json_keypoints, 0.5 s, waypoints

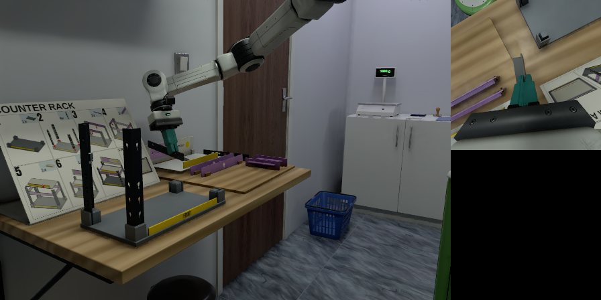R 710 242 111, -43 4 -90, 10 100 0, 2. Base. Camera -191 927 318, 69 -70 -18, -71 -70 0
{"arm": {"points": [761.7, 237.1, 219.1, 709.1, 230.5, 110.8, 711.2, 252.8, 110.7]}, "base": [0.0, 0.0, 0.000]}

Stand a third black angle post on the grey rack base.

{"arm": {"points": [723.8, 267.8, 261.4, 690.7, 281.7, 146.4, 703.4, 297.6, 146.5]}, "base": [-0.1, -0.1, 0.000]}
